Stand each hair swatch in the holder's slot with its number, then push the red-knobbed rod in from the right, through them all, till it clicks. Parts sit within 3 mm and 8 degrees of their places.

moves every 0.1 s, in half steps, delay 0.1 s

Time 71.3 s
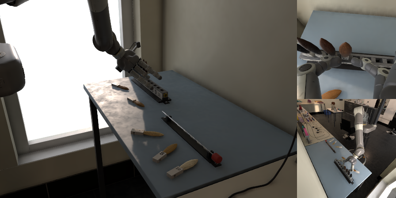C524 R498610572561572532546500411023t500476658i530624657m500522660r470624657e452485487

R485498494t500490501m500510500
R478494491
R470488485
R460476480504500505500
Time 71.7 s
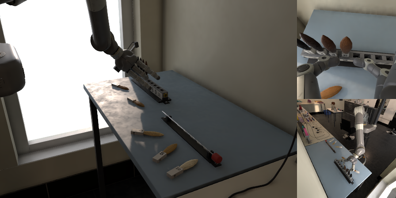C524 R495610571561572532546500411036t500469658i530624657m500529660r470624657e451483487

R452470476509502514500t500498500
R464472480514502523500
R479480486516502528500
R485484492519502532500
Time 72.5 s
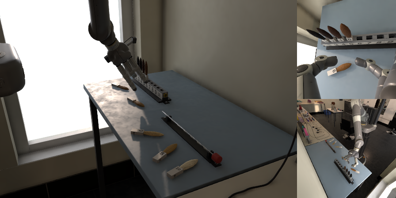C524 R481601566536581547538533413043t500466658i530624657m500532660r470624657e459469470

R482486504516504535500
R480488509516504537500
R478490509515506537500
R477492514510510537500
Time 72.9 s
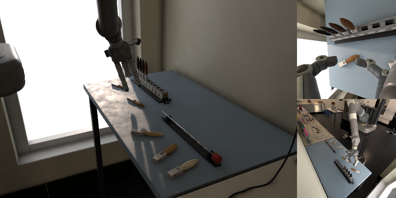C524 R476598566516582555524551418043t500466658i530624657m500532660r470624657e466468461

R477496518508512535500
R477500520504512530500
R481502519500514525500
R482504521497516524500
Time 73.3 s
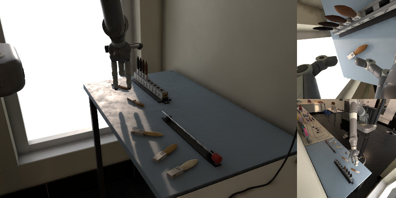C524 R471597570500581559501559419043t500466658i530624657m500532660r470624657e458465468

R483512518494516527500
R483520518489518529500
R485524518486518528500
R486524515484518528500
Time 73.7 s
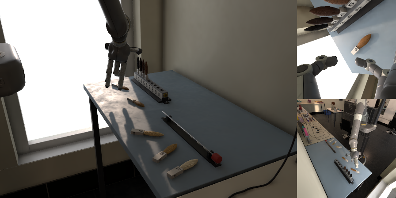C524 R467599574490582556478553418043t500466658i530624657m500532660r470624657e445465481

R491526509482516529500
R492524509482514527500
R492526507482514527500
R493526504482514527500
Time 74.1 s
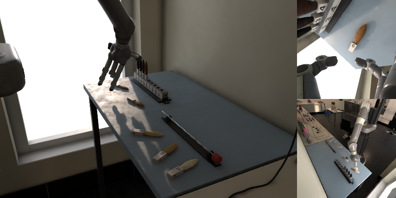C524 R464605577478586547458535416043t500466658i530624657m500532660r470624657e438474490

R499526503480514528500
R499526503480514530500
R499526503480514528500
R500524500480514528500
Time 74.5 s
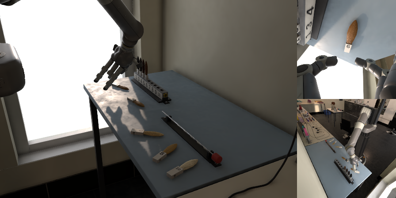C524 R462611577464586536443510418043t500466658i530624657m500532660r470624657e439486496

R500522500480514528500
R502518499484512522500
hold
hold
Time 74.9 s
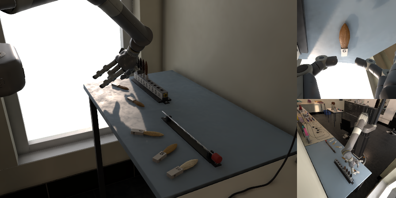C524 R462615577450582527435486425043t500466658i530624657m500532660r470624657e443501498

hold
hold
R501500502500500500500
R500500500
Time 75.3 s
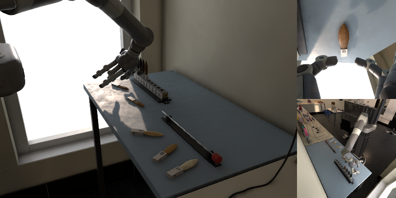C524 R462616577450582528435485426043t500466658i530624657m500532660r470624657e443502498

R500508500t500509500m500492500
R503526501t500514500m500488500
R503536503m500488500
R502530499t500510500m500488500
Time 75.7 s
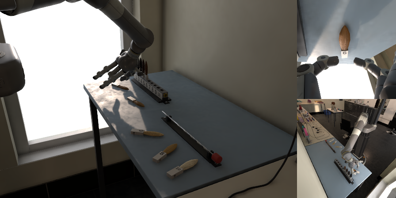C524 R462618578450582528435485425031t500471658i530624657m500526660r470624657e444504498

R499516498t500507500m500494500
R497508499t500506499m500495499
Rt500498498i500499501m500495497r500499501
R499502498500498500500t500501496i500493506m500488493r500494506
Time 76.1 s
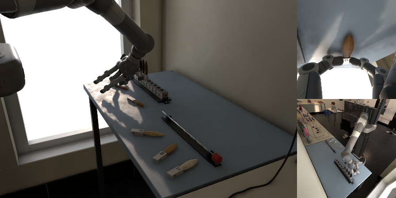C524 R463623578450582528435485426013t500481659i530624657m500517661r470624657e444508498

R499502498t500504495m500482490r500493506
Rt500507495i500492506r500492506
Rt500510495i500492506m500483491r500492506
Ri500492506r500492506
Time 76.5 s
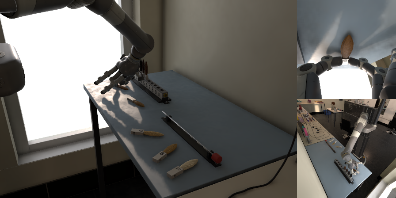C524 R462623577450582527436485425013t500478657i530618663m500514659r470618663e444508498

Ri500492505r500492505
Ri500509493r500509493
Ri500510493r500510493
hold
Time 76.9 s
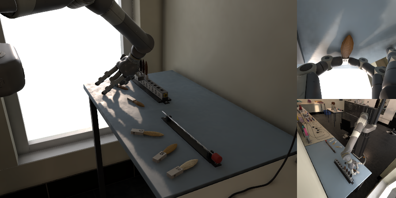C524 R462623577450582527436485425013t500478657i530611668m500514660r470611668e444508498

Ri500508493r500508493
Ri500504497r500504496
Ri500503497r500504496
Ri500503497r500503497
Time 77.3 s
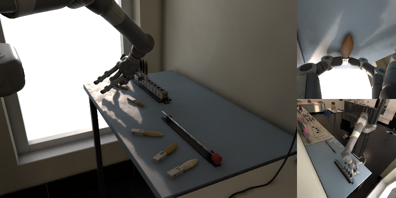C524 R462623577450582527436485425013t500478657i530623659m500514660r470623658e444508498

hold
hold
hold
R500490500
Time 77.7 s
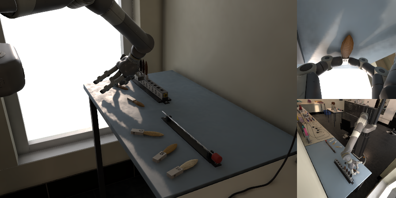C524 R462623577450582527436485425013t500478657i530626656m500514660r470626655e444508498

R500478500501500497500
R503466497502492487500
R505462490504484475500
R513464481507482470500
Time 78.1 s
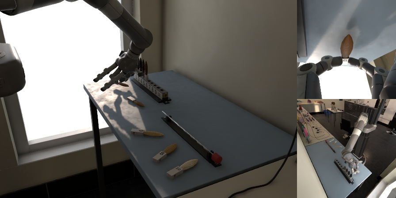C524 R463617577454585527438491422013t500478658i530626656m500514660r470626655e443502498

R520470470506484468500
R526476464504484469500
R528480459504484469500
R530484456506486468500
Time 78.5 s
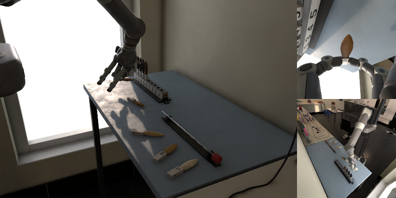C524 R468612570472592527449510415013t500478658i530626656m500514660r470626655e436486497

R531484454506486468500
R531484454506486466500
R532486456506486466500
R530488456504488467500
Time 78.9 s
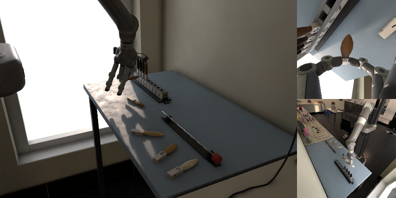C524 R476608560493595531463526411013t500478658i530626656m500514660r470626655e433472492

R532486458504490467500
R530486463503490465500
R529486467503490465500
R527486472503490465500
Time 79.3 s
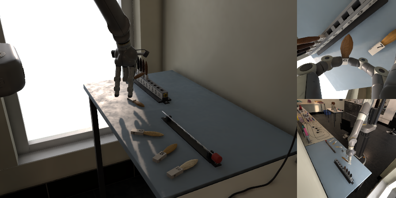C524 R483605552514593535480537409013t500478658i530626656m500514660r470626655e433462486

R525486475501490466500
R523486482501492466500
R521486487501492464500
R519484494499492465500e493498504
